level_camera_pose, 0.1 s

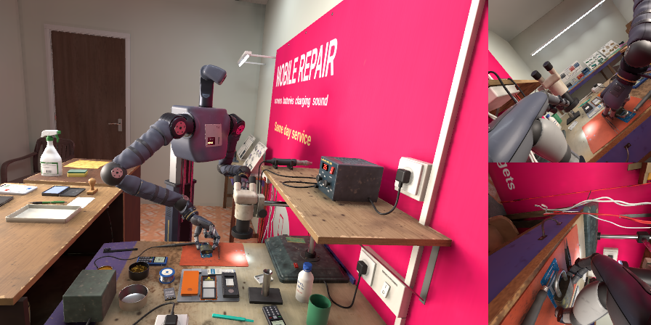R -109 607 1060, 16 71 -69, 97 0 23, 47, tips 15 16 125, 24 79 126, 6 77 125, -10 40 66, -21 40 59. L 1 461 1275, -6 79 -61, 7 62 78, 96, tips 15 12 123, 21 -106 124, 4 -106 125, -13 -107 122, -28 -104 102. Base. Camera 630, 2 21 98, 100 -9 0
R473652515516571431597500523047t500500500i500500500m500500500r500500500l500500500 L500615569494579439507562578096t500500500i500500500m500500500r500500500l500500500 B500500500

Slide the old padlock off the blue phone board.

R473652515516571431597500523030t500510498i500494499m501494498r500500499
